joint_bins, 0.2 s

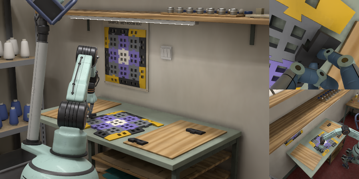R joints -42 41 76 0 47 -41, 429 453 46, 3 19 -98, 13 97 19, 22, tips 0 29 103, 13 6 148, -14 6 148. Torso joints 195. Base. Camera -1078 -1336 749, 71 66 -23, 68 -73 0

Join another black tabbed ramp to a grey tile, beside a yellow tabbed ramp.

126 130 128 129 125 123 14 128 128 128 128 128 128 128 128 128 128 128 128 128
